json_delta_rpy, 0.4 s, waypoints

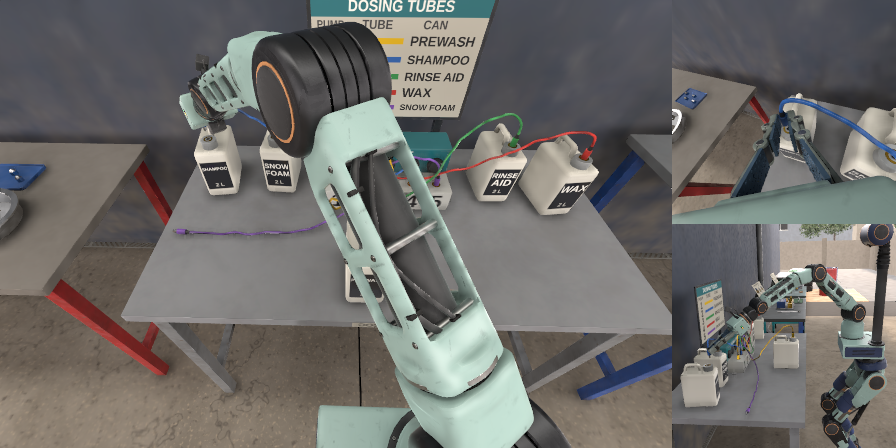R 702 490 1033, 66 47 -58, 58 -81 1, 14. Base. Camera -1 137 1450, 66 2 -75, 3 -100 0

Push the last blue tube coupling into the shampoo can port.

{"arm": {"position": {"x": 10.7, "y": 9.4, "z": -11.3}, "rotation": {"roll": 0.4, "pitch": -0.5, "yaw": 0.1}, "grip": 0.01}, "base": {"forward": -0.1, "left": -0.3, "turn_left": 0.0}}
